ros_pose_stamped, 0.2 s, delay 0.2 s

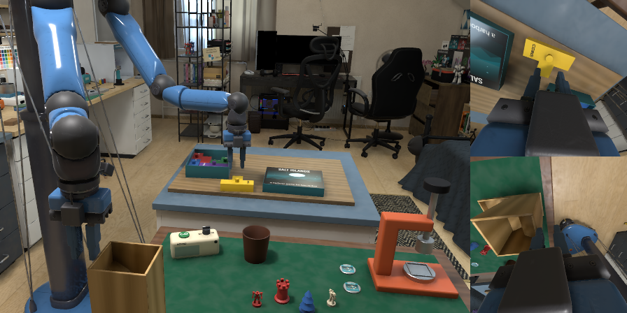R 364 -703 180, -4 2 -100, -100 -7 3, 22. L 575 6 105, 0 0 -100, -97 -23 0, 32. Base. Camera 702 -1304 592, -9 94 -33, 99 11 2
right_pose: {position: {x: 0.3641, y: -0.7029, z: 0.1797}, orientation: {x: 0.731, y: -0.682, z: -0.019, w: 0.006}}
right_gripper: {position: 0.0217}
left_pose: {position: {x: 0.5754, y: 0.0056, z: 0.1053}, orientation: {x: -0.783, y: 0.622, z: 0.002, w: 0.002}}
left_gripper: {position: 0.0324}
base: {forward: 0.0000, left: 0.0000, turn_left: 0.000}

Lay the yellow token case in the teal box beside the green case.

right_pose: {position: {x: 0.3690, y: -0.7047, z: 0.1765}, orientation: {x: 0.732, y: -0.681, z: -0.016, w: 0.005}}
right_gripper: {position: 0.0236}
left_pose: {position: {x: 0.5842, y: -0.0153, z: 0.0973}, orientation: {x: -0.729, y: 0.685, z: 0.002, w: -0.002}}
